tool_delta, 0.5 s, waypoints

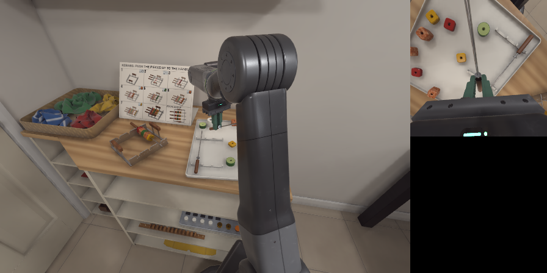R 52 444 618, 6 99 -11, -82 -1 -58, 13. Base. Head 40 39. Camera 673, 0 63 78, 100 0 0

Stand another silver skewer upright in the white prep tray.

R481472488479521587487 B500500500 E500500
